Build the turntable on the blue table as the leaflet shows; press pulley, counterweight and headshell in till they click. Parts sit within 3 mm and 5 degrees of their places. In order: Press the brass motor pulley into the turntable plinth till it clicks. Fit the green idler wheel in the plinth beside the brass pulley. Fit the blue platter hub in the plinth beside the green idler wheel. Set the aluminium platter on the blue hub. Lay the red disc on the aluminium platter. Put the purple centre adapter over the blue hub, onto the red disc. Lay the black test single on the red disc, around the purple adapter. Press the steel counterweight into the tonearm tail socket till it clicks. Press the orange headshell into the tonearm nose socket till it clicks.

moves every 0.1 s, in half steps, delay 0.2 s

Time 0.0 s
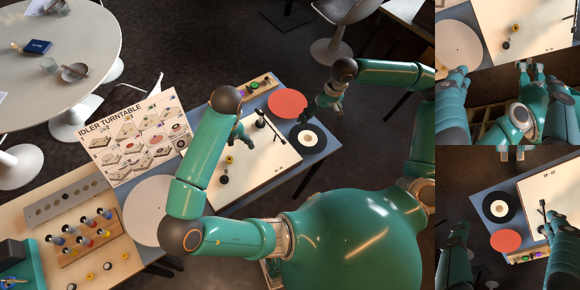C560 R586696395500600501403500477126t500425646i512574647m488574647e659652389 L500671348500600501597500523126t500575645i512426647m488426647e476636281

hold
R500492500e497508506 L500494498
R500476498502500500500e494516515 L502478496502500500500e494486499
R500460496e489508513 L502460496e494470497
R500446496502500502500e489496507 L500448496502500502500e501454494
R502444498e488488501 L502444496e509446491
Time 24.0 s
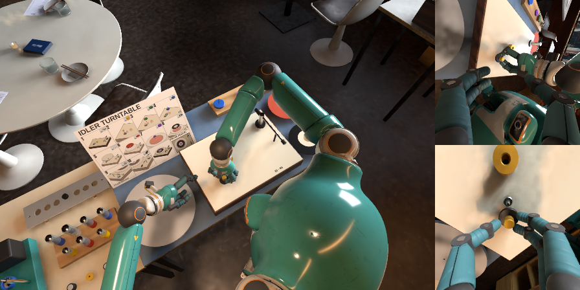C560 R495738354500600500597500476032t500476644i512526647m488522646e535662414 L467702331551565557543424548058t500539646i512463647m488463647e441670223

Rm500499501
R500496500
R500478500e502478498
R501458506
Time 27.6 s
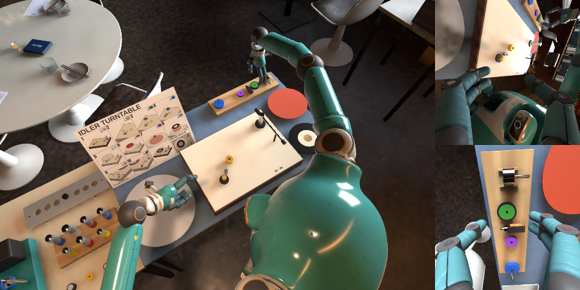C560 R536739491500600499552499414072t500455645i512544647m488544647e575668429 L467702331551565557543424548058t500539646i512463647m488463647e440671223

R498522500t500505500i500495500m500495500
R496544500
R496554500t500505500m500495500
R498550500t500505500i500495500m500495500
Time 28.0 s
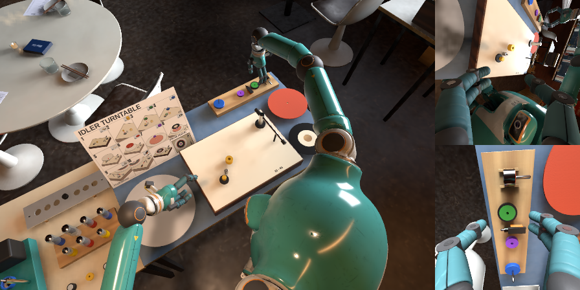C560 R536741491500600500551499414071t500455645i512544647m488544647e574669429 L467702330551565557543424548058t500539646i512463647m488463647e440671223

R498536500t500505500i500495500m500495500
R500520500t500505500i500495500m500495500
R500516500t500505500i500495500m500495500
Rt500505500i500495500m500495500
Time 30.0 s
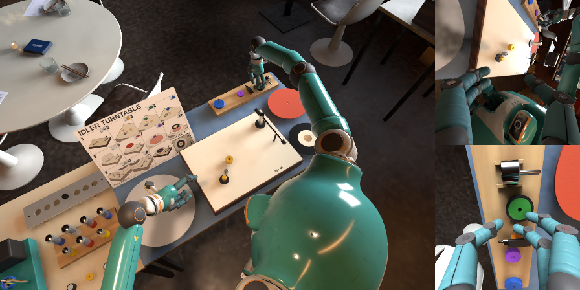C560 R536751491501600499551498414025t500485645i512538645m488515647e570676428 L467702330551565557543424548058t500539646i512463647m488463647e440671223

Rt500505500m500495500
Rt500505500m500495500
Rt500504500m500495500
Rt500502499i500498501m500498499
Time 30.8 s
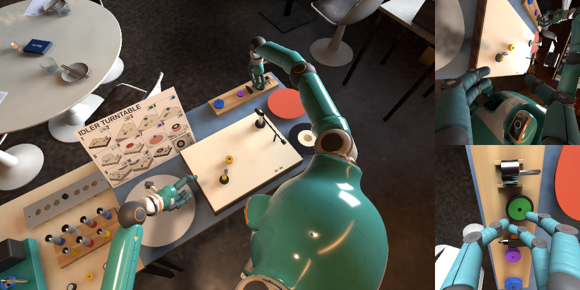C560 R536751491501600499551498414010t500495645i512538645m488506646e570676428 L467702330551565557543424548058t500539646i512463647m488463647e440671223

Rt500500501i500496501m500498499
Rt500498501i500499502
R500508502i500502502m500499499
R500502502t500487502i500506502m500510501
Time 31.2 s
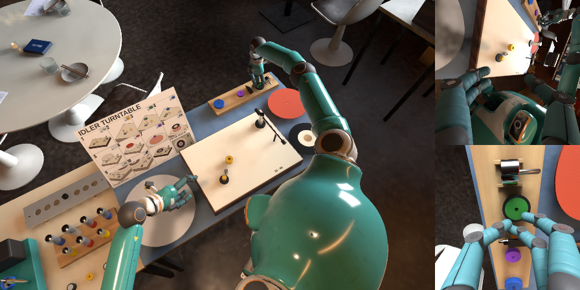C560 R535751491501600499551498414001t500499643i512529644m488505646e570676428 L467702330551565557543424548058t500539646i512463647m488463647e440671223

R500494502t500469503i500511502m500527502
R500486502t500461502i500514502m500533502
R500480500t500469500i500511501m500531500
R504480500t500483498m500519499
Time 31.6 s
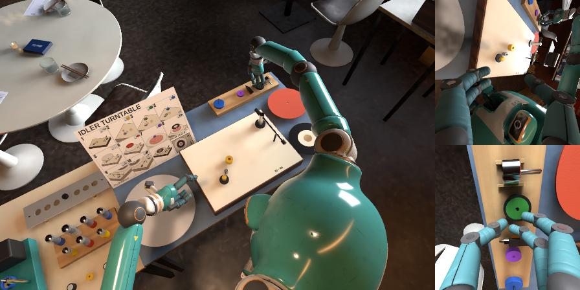C560 R535750491501600499551499414020t500486646i512533646m488513647e571675428 L467702331551565557543424548058t500539646i512463647m488463647e440671223

R510482499
R512482499
R514482498
R514484496
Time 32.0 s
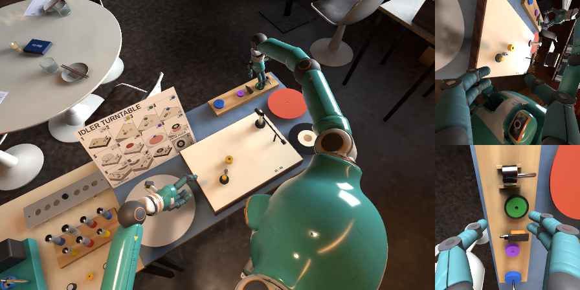C560 R536746491500600500552500414070t500456646i512544647m488543647e574672429 L467702330551565557543424548058t500539646i512463647m488463647e440670223

R514486496
R514488498
R512492499
R512492499
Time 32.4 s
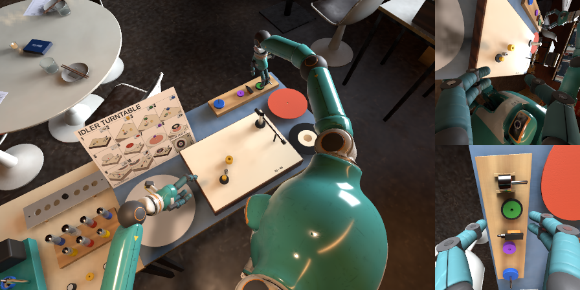C560 R539742490500600500551500414072t500455645i512544647m488544647e579669429 L467702331551565557543424548058t500539646i512463647m488463647e440671223

R512492499
hold
R502500500
hold
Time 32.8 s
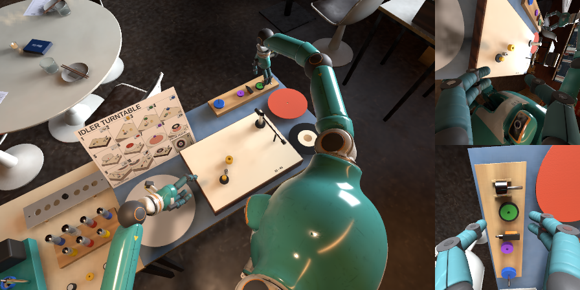C560 R542740490500600500551500414072t500455645i512544647m488544647e582667429 L467702331551565557543424548058t500539646i512463647m488463647e440671223

hold
R500522500t500505500i500495500m500495500
R500544498
R500554498t500505500i500495500
R500548500t500505500i500495500m500495500
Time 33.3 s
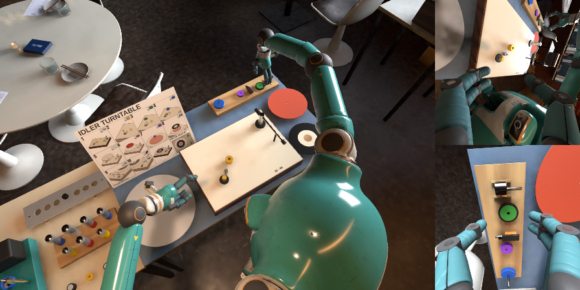C560 R542742490500600500551500414071t500456645i512543647m488544647e582667429 L467702330551565557543424548058t500539646i512463647m488463647e440670223

R502534500t500505500i500495500m500495500
R500520500t500505500i500495500m500495500
Rt500505500i500495500m500495500
Rt500505500i500495500m500495500
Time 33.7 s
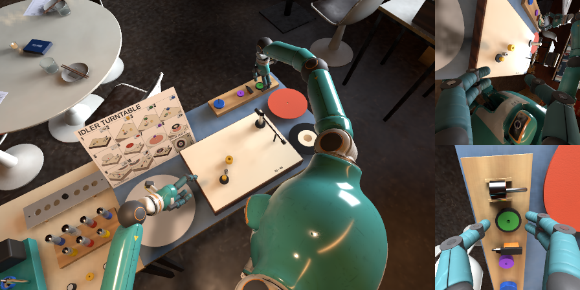C560 R542751490500600500551499414058t500462645i512537647m488537647e580673429 L467702331551565557543424548058t500539646i512463647m488463647e440671223

Rt500505500i500495500m500495500
Rt500505500i500495500m500494500
Rt500505500i500495500m500494500
Rt500505500i500495500m500494500
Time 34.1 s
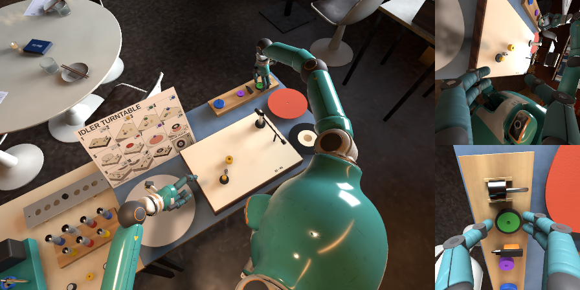C560 R542752490500600500551500414049t500467645i512532647m488533647e580673429 L467702330551565557543424548058t500539646i512463647m488463647e440671223

Rt500500501i500499500m500494500
Rt500501500i500499500m500498500
Rt500506499i500495499m500495499
Rt500512497i500491498m500492498
Rt500515496i500489497m500490497
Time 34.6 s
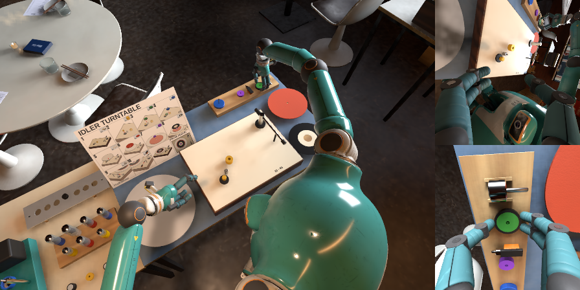C560 R542752490500600500551500414042t500469646i512528647m488529647e580673429 L467702330551565557543424548058t500539646i512463647m488463647e440671223

hold
R502500498i500489497m500489497
R502478498t500514496
R500452496
R491434477500496500500
R482426452500492500500e542438495
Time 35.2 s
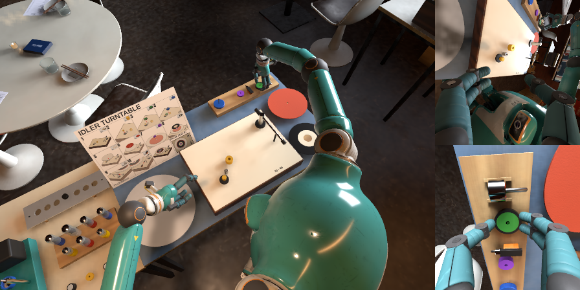C560 R542751490500600500552500414040t500470645i512527646m488528646e581672429 L467702331551565557543424548058t500539646i512463647m488463647e440671223

R476426434500488500500e545438491
R473430423498486500500
R473434419498486500500
R473438419498486500500
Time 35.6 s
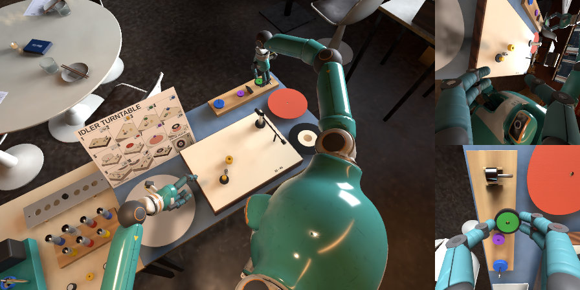C560 R539735480500600500556500417040t500471645i512527646m488528646e589660428 L467702331551565557543424548058t500539646i512463647m488463647e441670223

R471438419498486500500
R470442415498486500500
R469456407498484500500
R467472403498482498500
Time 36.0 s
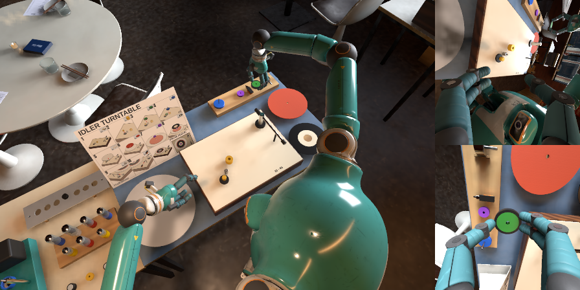C560 R532721462500600500565500424040t500471645i512527646m488528646e597652425 L467702331551565557543424548058t500539646i512463647m488463647e441670223

R465488401498482500500
R464504399498482500500
R466516399500482500500e476496505
R466522399500482500500e466496504
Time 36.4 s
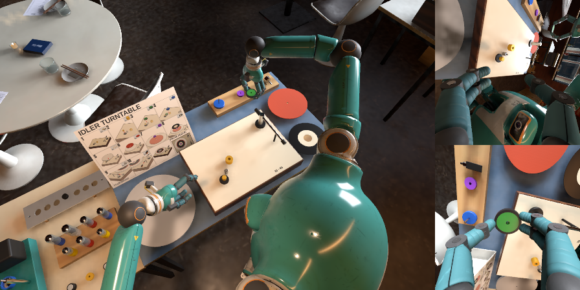C560 R525714441500600500574500433040t500471645i512527646m488528646e598650424 L467702331551565557543424548058t500539646i512463647m488463647e441670223

R466524399498482500500
R466524399498482500500
R466526399498482500500
R464522399498482500500
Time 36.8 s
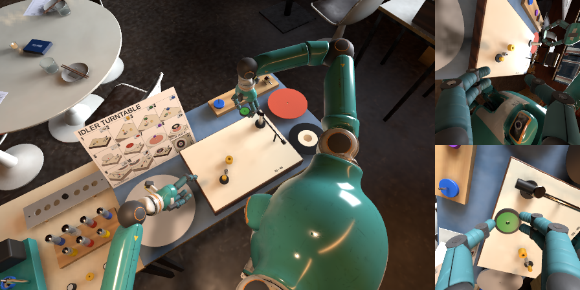C560 R517718419500600501583500444040t500471645i512527646m488528646e591649425 L467702331550565557543424548058t500539646i512463647m488463647e441670223

R467522401498482500500e428508500
R466524399500482500500
R466524399500482500500
R465522401498482500500
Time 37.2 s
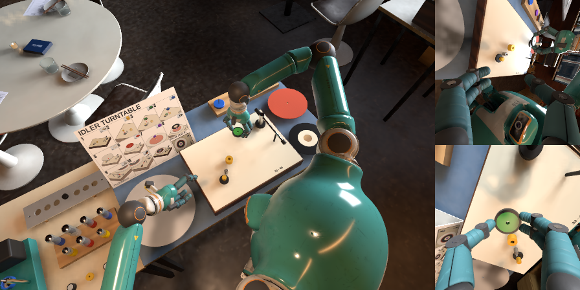C560 R510723397500600500590500456040t500471645i512527646m488528646e577652427 L467702331551565557543424548058t500539646i512463647m488463647e441670223

R467522403498482500500
R469522409500484500500e412512472
R475518426500486502500
R482510450500490502500
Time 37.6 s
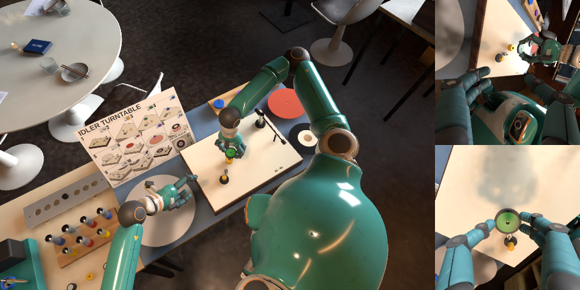C560 R502728375501600500595499469040t500471645i512527646m488528646e556656424 L467702331551565557543424548058t500539646i512463647m488463647e440670223

R493508475
R497502494498500500500
hold
hold
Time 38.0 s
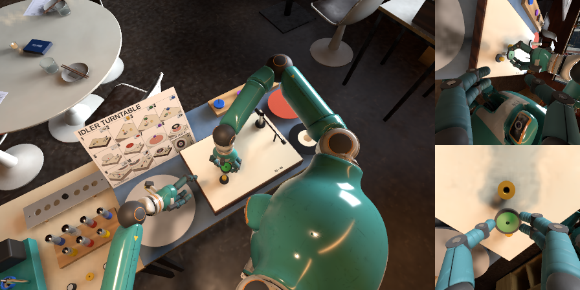C560 R498731363500600501597500476040t500471645i512527646m488528646e544658419 L467702330551565557543424548058t500539646i512463647m488463647e441670223

R502500498
R502504496
R502512496
R502520498
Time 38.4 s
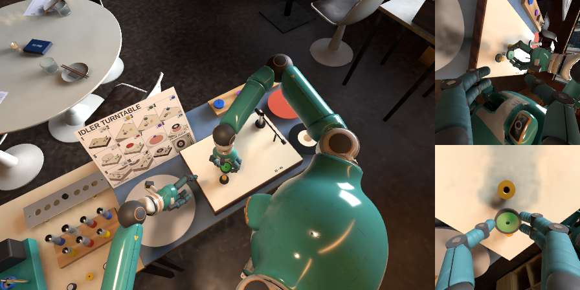C560 R498731363500600500597500476040t500471645i512527646m488528646e545658419 L467702331551565557543424548058t500539646i512463647m488463647e441670223

R500522500
R500520502
hold
hold
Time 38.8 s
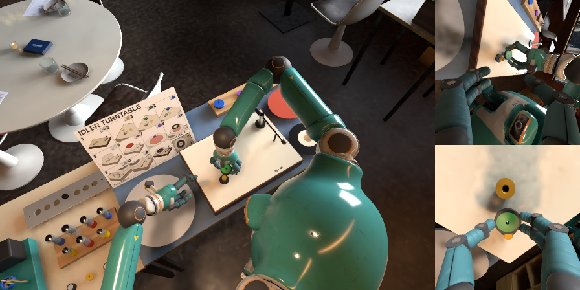C560 R498735362500600500597500476040t500470645i512527646m488528646e544660419 L467702331551565557543424548058t500539646i512463647m488463647e441670223

R500502500
hold
Rt500511497i500492498m500493498
Rt500504500i500497500m500497500
Rt500499500i500501500m500501500
Rt500498500i500502500m500502500
Rt500497500i500503500m500503500
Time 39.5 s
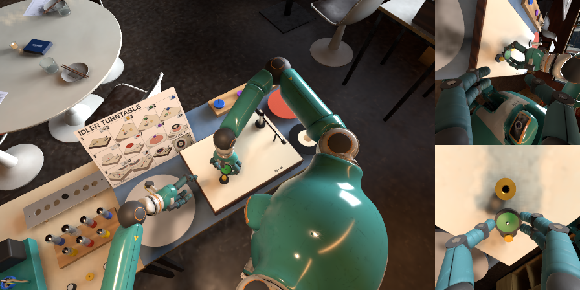C560 R498736362500600500597500476042t500470646i512528647m488529647e544661419 L467702331551565557543424548058t500539646i512463647m488463647e441670223

Rt500496500i500504500m500504500
Rt500488500i500512500m500512500
R500500500t500484500i500517500m500517500
hold
hold
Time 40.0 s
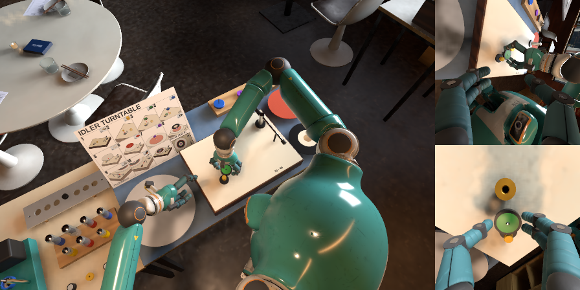C560 R498736362500600500597500476052t500464646i512533647m488534647e544661419 L467702331551565557543424548058t500539646i512463647m488463647e441670223

hold
hold
R500496500
R500474502
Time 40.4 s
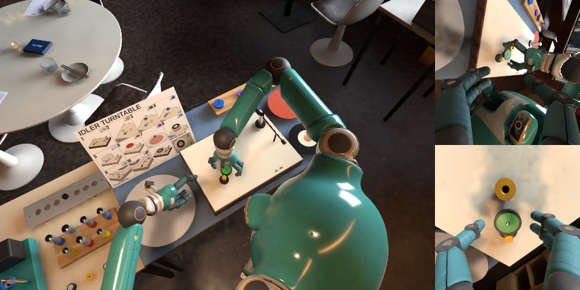C560 R498736362500600500597500476079t500451646i512547647m488548647e544661419 L467702331551565557543424548058t500539646i512463647m488463647e441670223

R499454508500502500500
R495458543500510500500
R491472580500520500500
R492486602500526500500
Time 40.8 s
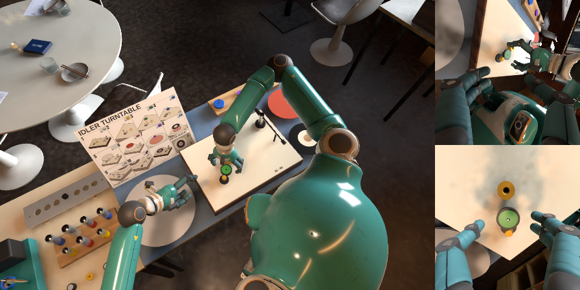C560 R498730364500600500597500474079t500451646i512547647m488548647e545658419 L467702330551565557543424548058t500539646i512463647m488463647e441670223

R490496608500528500500e557490520
R490500610502530500500
R490500610502530500500
R490500610500528500500
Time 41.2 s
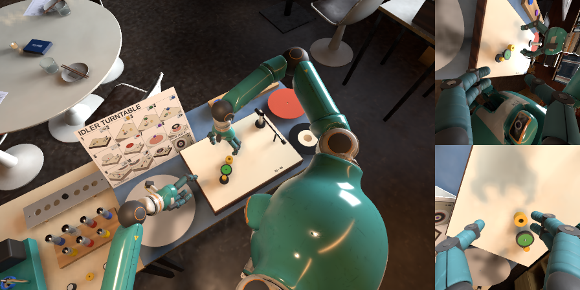C560 R496727386500600499590500455079t500451646i512547647m488548647e558656424 L467702331551565557543424548058t500539646i512463647m488463647e441670223

R490500610500528500500
R490502610502528500500
R490506608502528500500
R488512606502524500500
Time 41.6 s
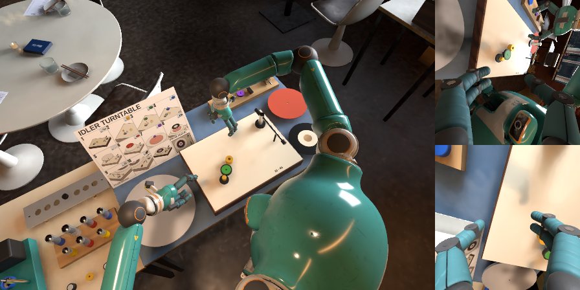C560 R494727411500600499577500437079t500451646i512547647m488548647e566656426 L467702331551565557543424548058t500539646i512463647m488463647e441670223

R488518608502522500500
R490526606502520500500
R490530604502520500500
R492534602502518500500
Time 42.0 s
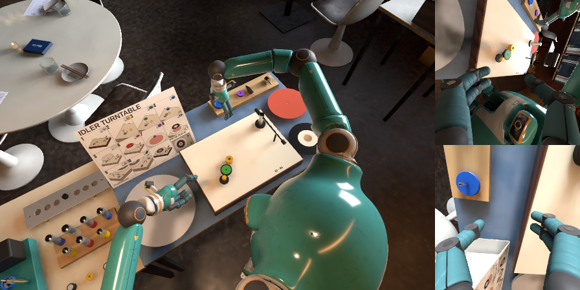C560 R492730435500600499565499424079t500451646i512547647m488548647e565659427 L467702331551565557543424548058t500539646i512463647m488463647e441670223

R491534594502516502500
R492528573502512502500
R494518551502508500500
R495508527502504500500
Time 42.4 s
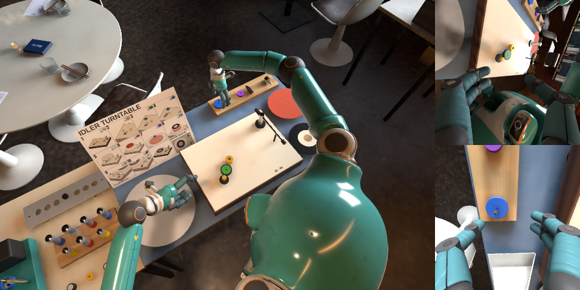C560 R490737456500600499554499416079t500451646i512547647m488548647e558666425 L467702331551565557543424548058t500539646i512463647m488463647e441670223

R497502508
hold
hold
R496522496t500505500i500496500m500496500
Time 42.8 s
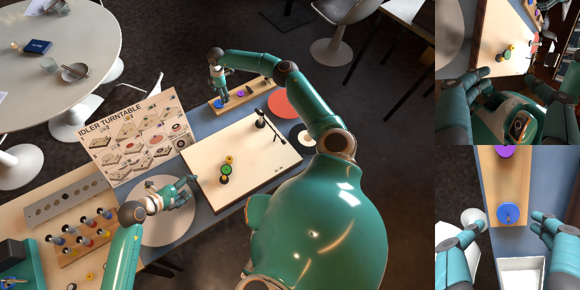C560 R490739461500600500552499414079t500451646i512547647m488548647e553669424 L467702331551565557543424548058t500539646i512463647m488463647e440670223

R489544493t500506500i500495500m500495500
R489554493i500495500
R496550496i500495500m500495500
R498536496t500504500i500495500m500495500
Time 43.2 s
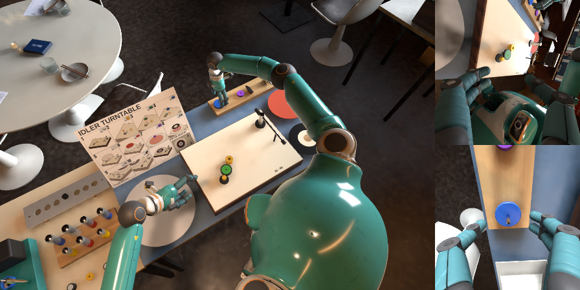C560 R488745461500600500552500414072t500456646i512544647m488545647e551672423 L467702331551565557543424548058t500539646i512463647m488463647e441670223

R500520500t500504500i500495500m500495500
R500508500t500505500i500495500m500495500
Rt500505500i500495500m500495500
Rt500505500i500495500m500495500
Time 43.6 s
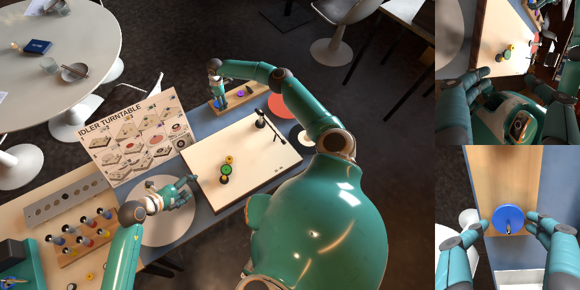C560 R488752460500600500552500414063t500460646i512539647m488539647e550676422 L467702331551565557543424548058t500539646i512463647m488463647e440670223

Rt500505500i500495500m500495500
Rt500505500i500495500m500495500
Rt500505500i500499500m500495500
Rt500501500m500495500
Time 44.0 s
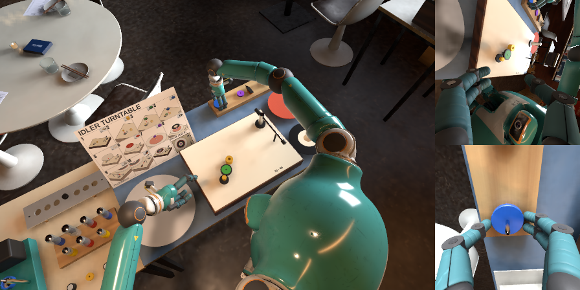C560 R488752460500600500552500414053t500464646i512534647m488534647e550676422 L467702331551565557543424548058t500539646i512463647m488463647e441670223

Rm500495500
Rt500504499i500497499m500498499
Rt500511498i500492499m500494499
Rt500517496i500488498m500489498
Rt500518495i500487497m500488497
R500498500i500486497m500487497
R500480500t500517496
R498458498
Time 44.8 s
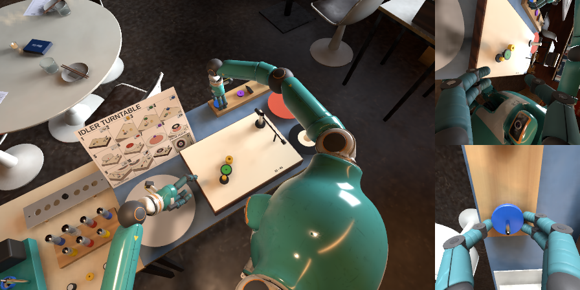C560 R488752460500600500552500414048t500467645i512533646m488530646e550677422 L467702331551565557543424548058t500539646i512463647m488463647e440670223

R499442494e513460507
R504440483500496500500e519456508
R507444455500490500500
R511450424500484500500
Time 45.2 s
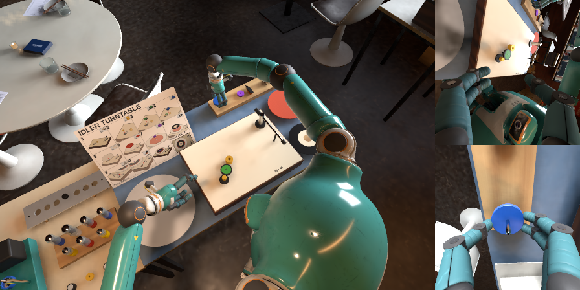C560 R488744459500600500552500414048t500467645i512533646m488530646e551672423 L467702331551565557543424548058t500539646i512463647m488463647e440670223

R516458408498480500500
R517460403498478500500
R517468399498476498500
R516474397498474498500
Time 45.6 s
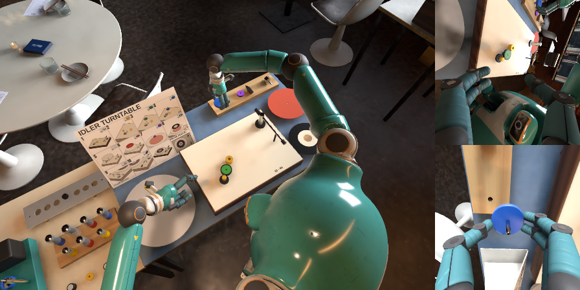C560 R490733445500600500561500421048t500467645i512533646m488530646e561662426 L467702331551565557543424548058t500539646i512463647m488463647e441670223

R516482397498474500500
R516488397498472500500
R516496393498470500500
R516500395498470500500e490490497
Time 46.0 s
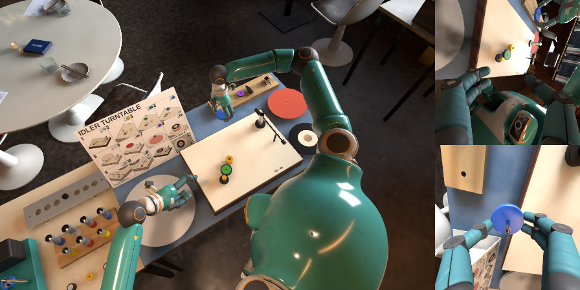C560 R494728423500600500575500434048t500467645i512533646m488530646e567657427 L467702331551565557543424548058t500539646i512463647m488463647e441670223

R516502395498468500500
R516502395500468498500
R517502399500470498500
R515504406498472500500
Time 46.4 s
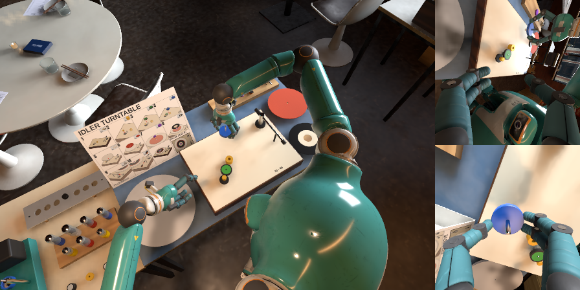C560 R497728399500600500588500453048t500467645i512533646m488530646e566656426 L467702331551565557543424548058t500539646i512463647m488463647e440671223

R511502424498478500500
R508500447498484500500
R505500473
hold
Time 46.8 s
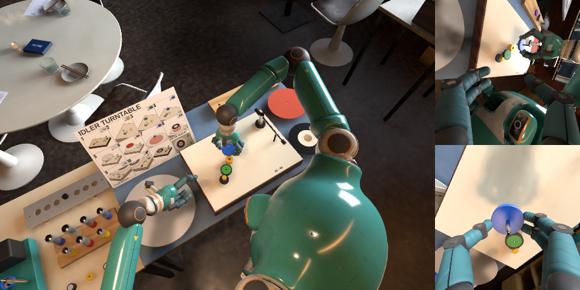C560 R500728379500600500596500472048t500467645i512533646m488530646e558656424 L467702331551565557543424548058t500539646i512463647m488463647e440671223

hold
hold
R500502496
R499506492
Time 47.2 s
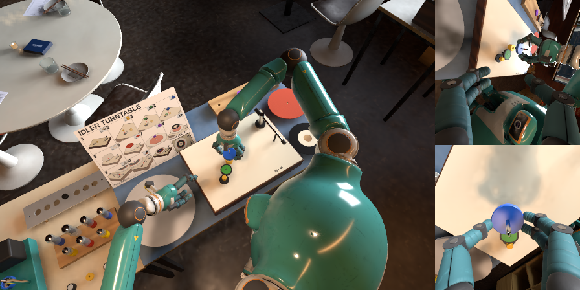C560 R501728375500600500597500476048t500467645i512533646m488530646e556656424 L467702331551565557543424548058t500539646i512463647m488463647e440671223

R499512494
R500518498
R500522500
R500524500e496506498
